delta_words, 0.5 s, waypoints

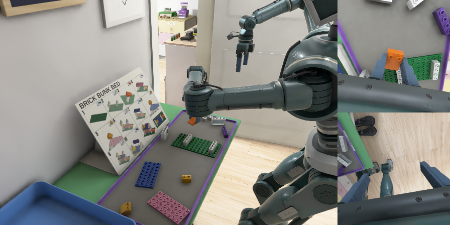R 363 445 1265, 0 100 0, 50 0 86, 110. L 109 591 1001, 2 100 0, 65 -1 -76, 30. Base. Camera 675, 0 49 87, 100 1 0

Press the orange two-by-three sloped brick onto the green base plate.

L left 25 down 2 near 26 cw 33 close 10 B500500500
